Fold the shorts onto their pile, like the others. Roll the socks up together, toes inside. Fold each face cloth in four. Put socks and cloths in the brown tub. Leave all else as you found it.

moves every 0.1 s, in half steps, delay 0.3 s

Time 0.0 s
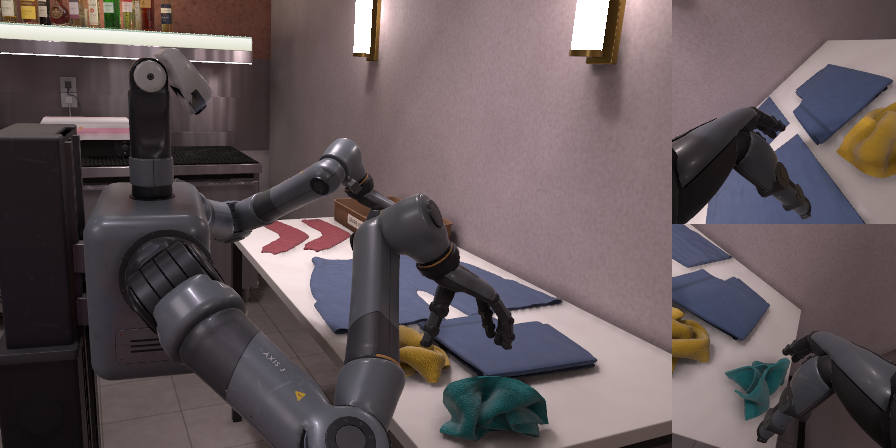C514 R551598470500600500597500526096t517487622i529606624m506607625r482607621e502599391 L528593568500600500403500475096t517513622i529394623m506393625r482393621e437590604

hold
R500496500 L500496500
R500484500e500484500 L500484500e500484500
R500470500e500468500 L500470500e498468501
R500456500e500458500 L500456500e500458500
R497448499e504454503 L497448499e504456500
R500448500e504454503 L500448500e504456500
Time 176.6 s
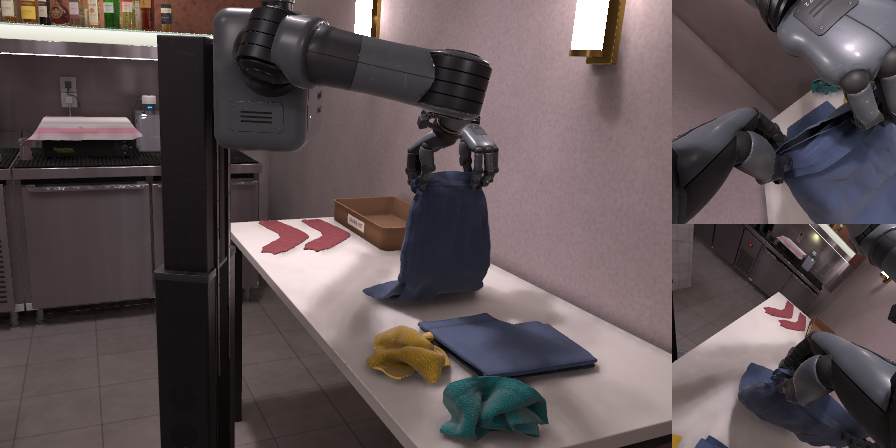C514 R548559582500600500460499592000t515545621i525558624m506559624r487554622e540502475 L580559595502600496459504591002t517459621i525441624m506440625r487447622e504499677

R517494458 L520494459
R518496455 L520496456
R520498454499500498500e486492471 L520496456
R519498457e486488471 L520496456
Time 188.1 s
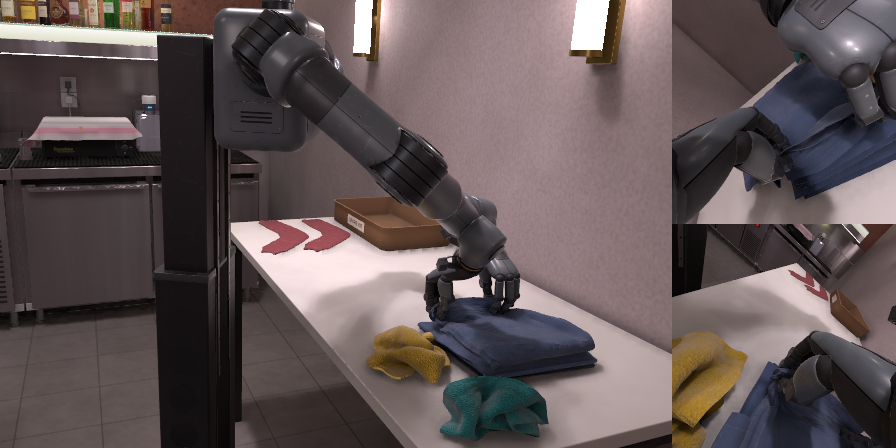C514 R559625555500600500462500593000t515544621i525558624m506559625r487556621e525533472 L591624568501600497461503592002t517460622i525441625m506440625r487447621e522540646

R498500505t500498500i500502500m500502500r500501500 L498502505t500507501i500497501m500497501r500497500
R498502505t500496500i500504500m500505500r500505500 L498500505t500511500i501493500m500494500r499493500
R498502505 L498500505t500505500i500496500m500496500
R498500505 L496500506t500502500
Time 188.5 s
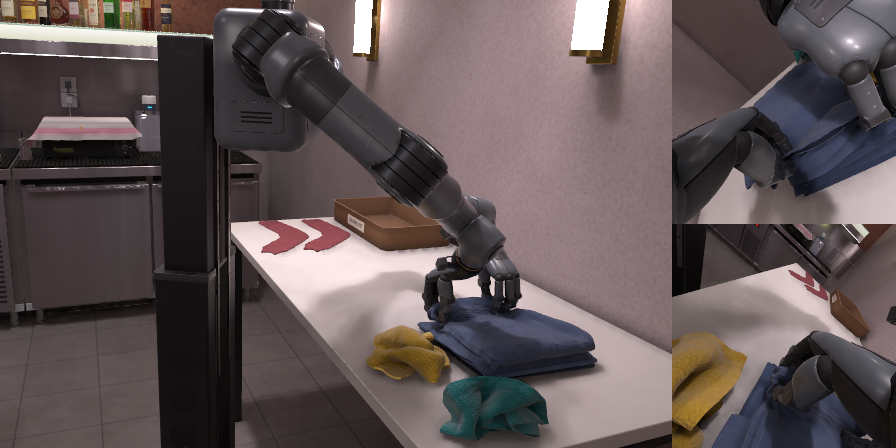C514 R559625556500600500462500593016t517530624i525563624m506562625r486563621e525533472 L591625569502600497461504592011t517467623i525439624m506439624r486439621e522540647

R496500509r500501500 L496502509
R494502514 L495502512t500498500
R493502517 L493502517
R492500520 L491502522
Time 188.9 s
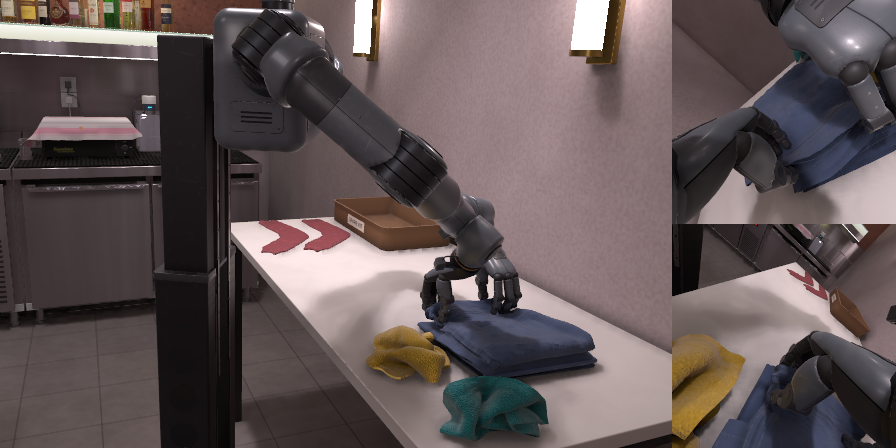C514 R558625557500600500463500593025t517526624i525567624m506567625r486568621e525534473 L591625570502600497461504592027t517476624i525432624m506433624r486433621e521539648

R491500522e507498514 L489502523
R490502525 L489502523
R490502525 L490502525
R488500526 L488500526
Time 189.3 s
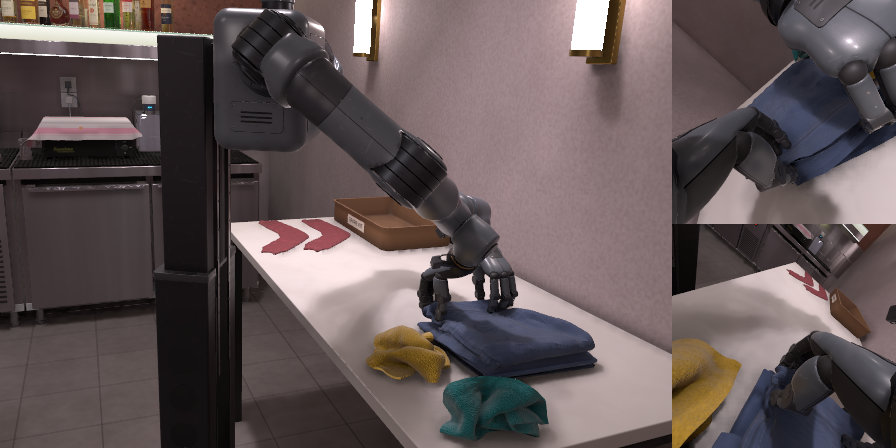C514 R557625561500600500463500593026t517525624i525568624m506568625r486568621e526534475 L589625574502600497460504592026t517474624i525432625m506432625r486432621e520539650

R488500526 L489500528
R488496529 L488498529
R488492530t500501500 L488494529e494480523
R488484533 L488486530500502500500
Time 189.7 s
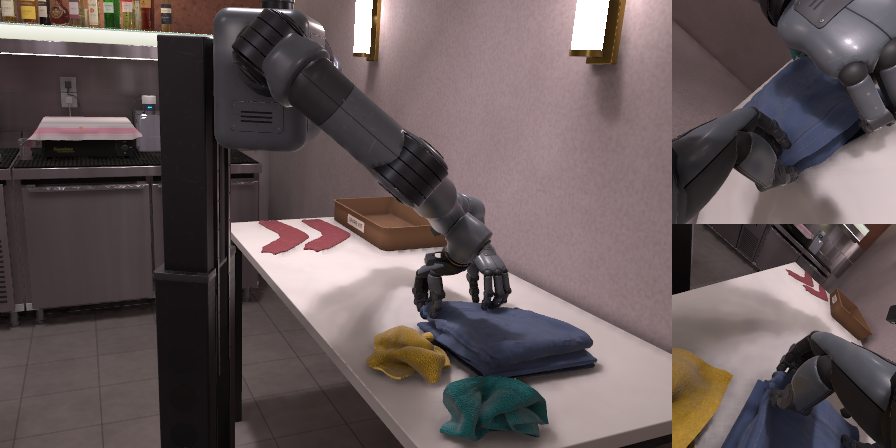C514 R555626566500600500463500593026t517525624i525568624m506568625r486568621e527535478 L587625579502600496461504592026t517474624i525432625m506432625r486432621e517537654

R486478534 L488478533
R487472531501502502500 L488470533500498500500
R488468529500506500500 L486468534500494500500
R487462527500514500500 L488462533500488500500
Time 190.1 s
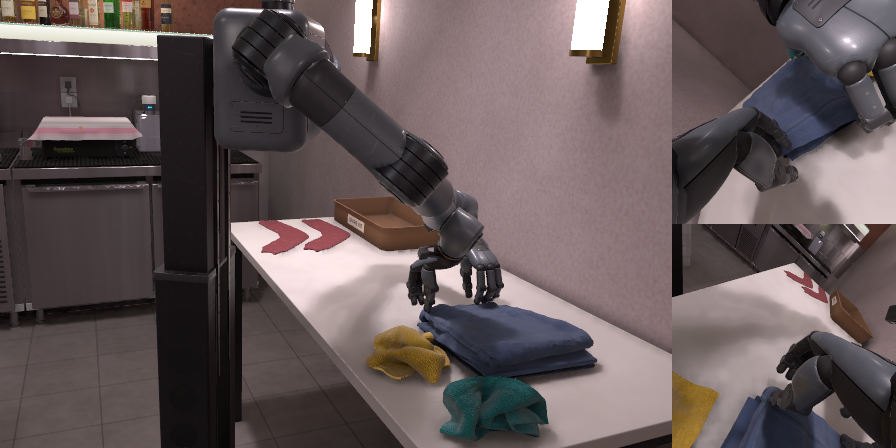C514 R552624572500600500463500593026t517525624i525568624m506568625r486568621e527535481 L585625585502600497461504592026t517474624i525432625m506432625r486432621e516533659

R485456523500518500500e507484487 L490454534500482500500
R486448521500520500500 L492448533500480500500
R485440519500520500500 L495442534500482500500
R484432517500520500500 L497434533500482500500
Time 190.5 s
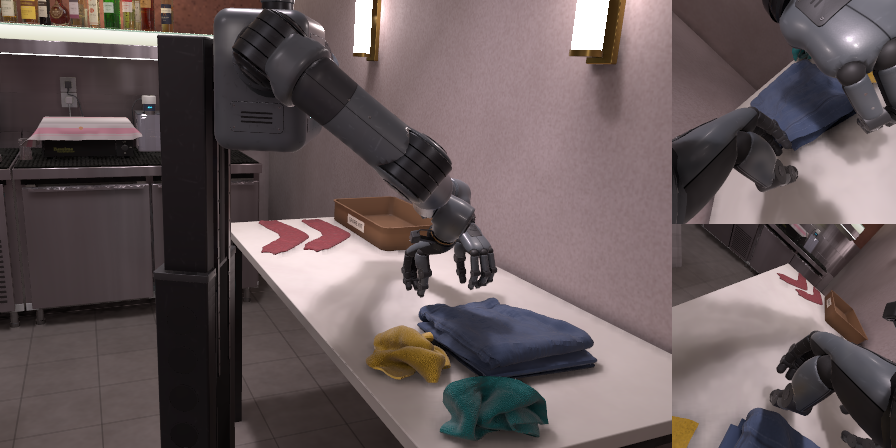C514 R550618579500600500466500594026t517526624i525568624m506568625r486568621e529533482 L582618592502600496458504591026t517474624i525432625m506432625r486432621e511527666

R485434514500520500500 L497432533501482502500
R490458507500514500500 L496456520501488502500
R495486503 L499486507500496500500
hold
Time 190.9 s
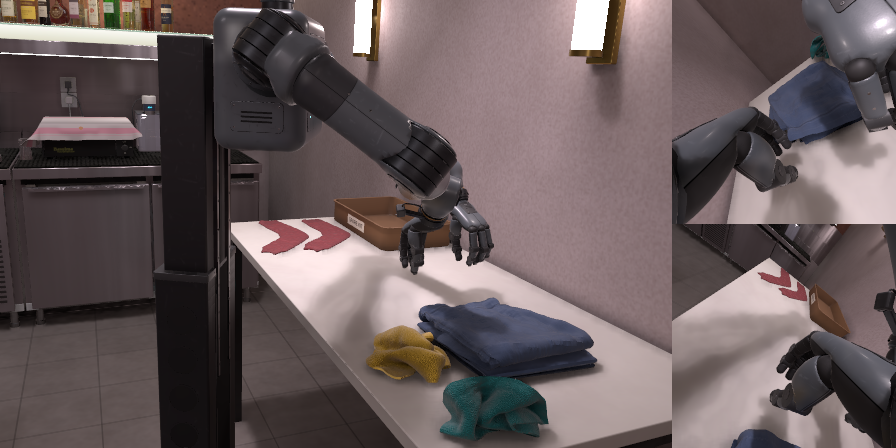C514 R546604584500600500482500598026t517526624i525568624m506568625r486568621e530530478 L580604601503600497444504583026t517474624i525432625m506432625r486432621e504518673

hold
R502500499
L499500498
B500500497
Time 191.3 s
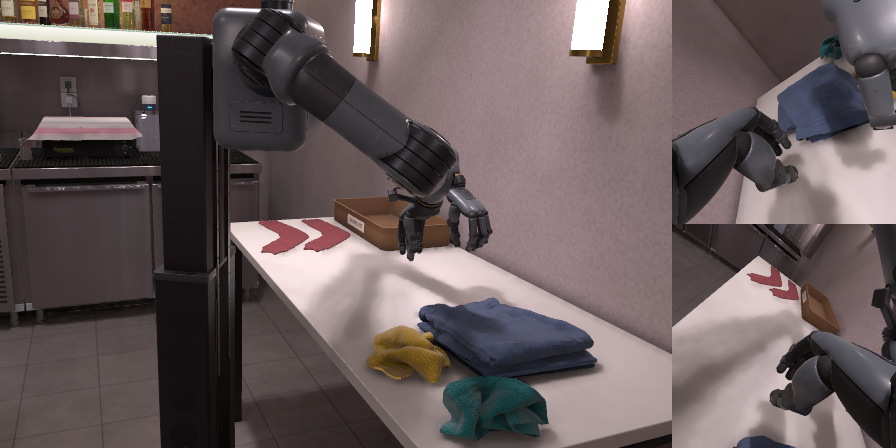C514 R544598585500600500489500599026t517526624i525568624m506568625r486568621e529530476 L580598603503600497440504580026t517474624i525432625m506432625r486432621e501514675

B500500490
B500500478
B500500466
B500500455
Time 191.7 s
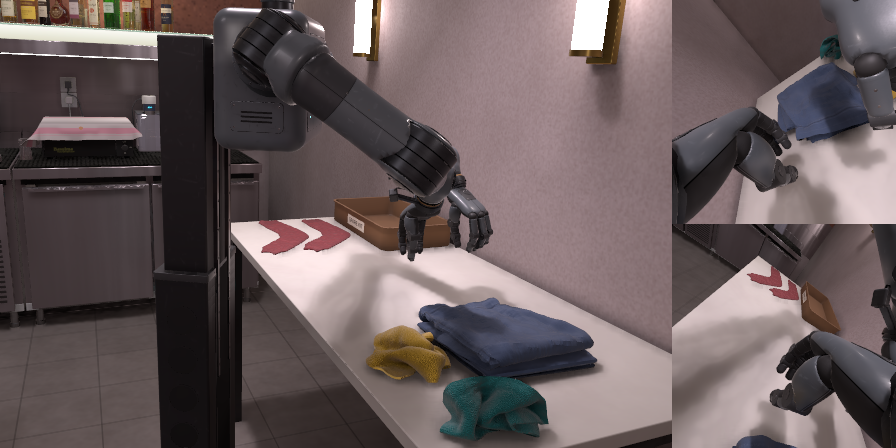C514 R545598585500600500488500599026t517526624i525568624m506568625r486568621e529530476 L580599603502600497440504580026t517474624i525432625m506432625r486432621e502514675

R500500496 L500500496 B500500447
L500498496 B500500439
B500500433
B500500428
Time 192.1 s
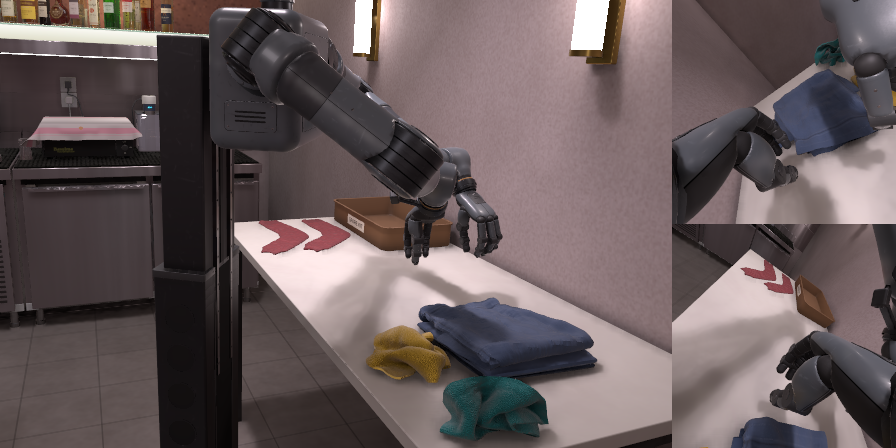C514 R547598576500600500498500600026t517526624i525568624m506568625r486568621e522530470 L584599592502600497447504585026t517474624i525432625m506432625r486432621e512514670

L499500498 B500500424
R499500498 B500500421
L499500498500502500500 B500500420
B500500421
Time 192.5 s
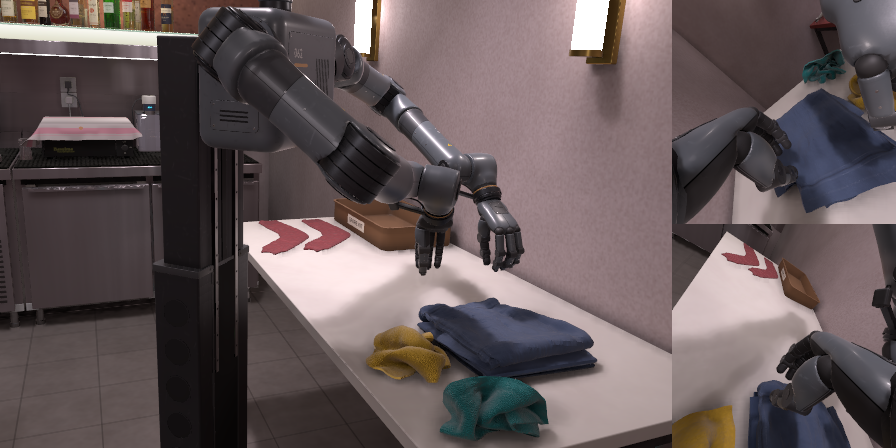C514 R549598558500600500517500599026t517526624i525568624m506568625r486568621e504530459 L589599565501600496465504594026t517474624i525432625m506432625r486432621e534514657

B500500424
B500500429
B500500435
B500500442
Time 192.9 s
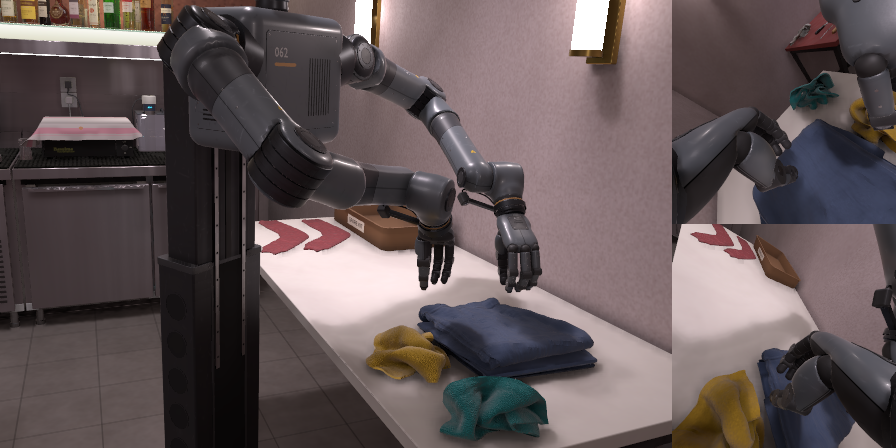C514 R548599538500600500537500593026t517526624i525568624m506568625r486568621e479530450 L588599537501600496486504599026t517474624i525432625m506432625r486432621e556514635

L501500502 B500500452
R501500502 B500500461
L502500504 B500500471
L502500504500498500500 B500500482
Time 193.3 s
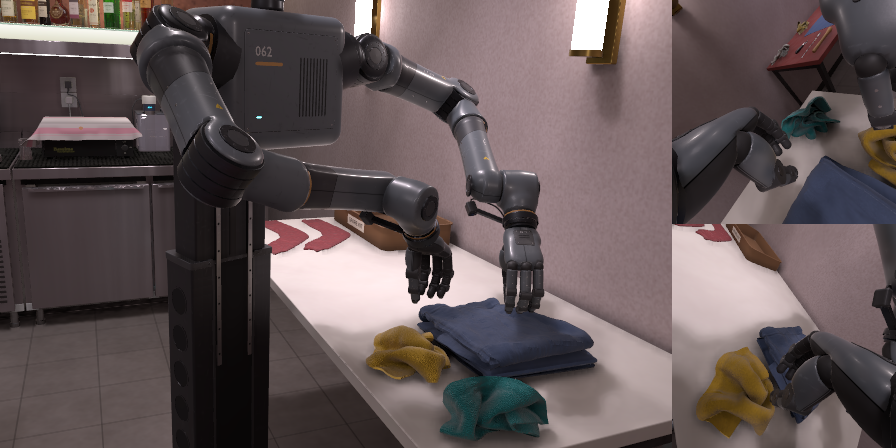C514 R541599517500600500558500582026t517526624i525568624m506568625r486568621e458530447 L580599507500600496509504600026t517474624i525432625m506432625r486432621e570514613

R502500504
L499500503 B495500500
B487500501
R497498504 B478500500
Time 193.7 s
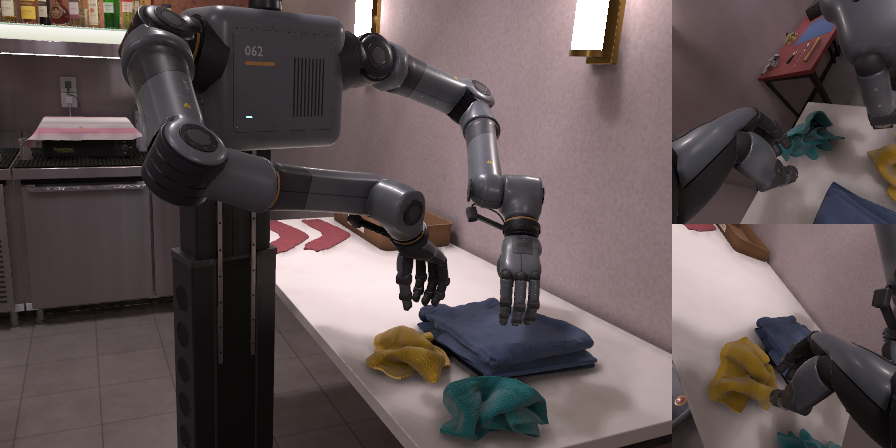C514 R537599510500600500565500576026t517526624i525568624m506568625r486568621e448530448 L576599496500600496518504598026t517474624i525432625m506432625r486432621e575514603

R494496505 B470500500
B461500500
L497496504 B454500500
B447500500
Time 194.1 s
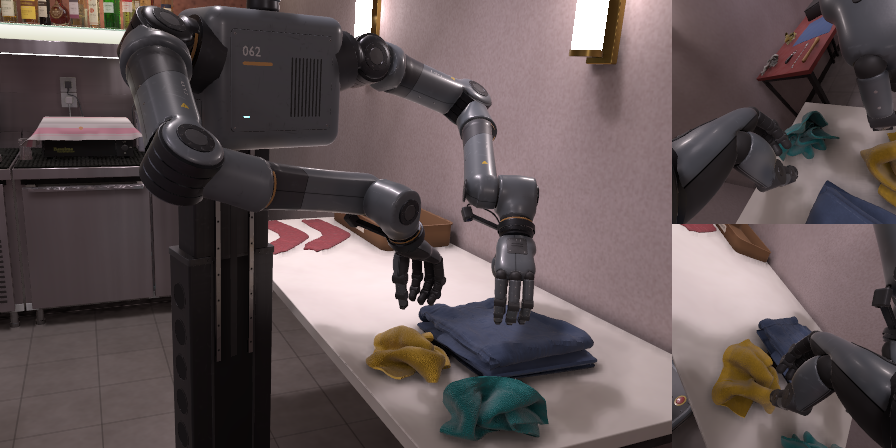C514 R535599513499600500565500576026t517526624i525568624m506568625r486568621e445530452 L573599500499600497518503598026t517474624i525432625m506432625r486432621e572514607

B442500500
B437500500
B434500500
B431500499
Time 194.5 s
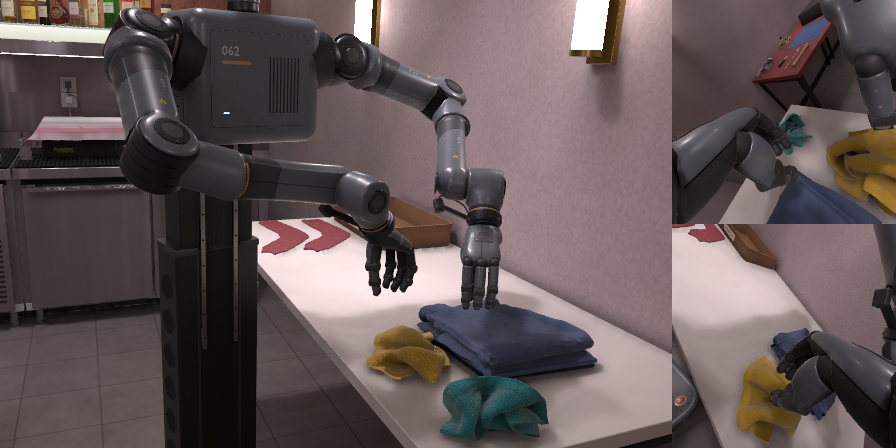C514 R525599527500600500565500576026t517526624i525568624m506568625r486568621e433530468 L563599513499600497518504598026t517474624i525432625m506432625r486432621e560514622

B431500499
B431500500
B432500500
B434500500
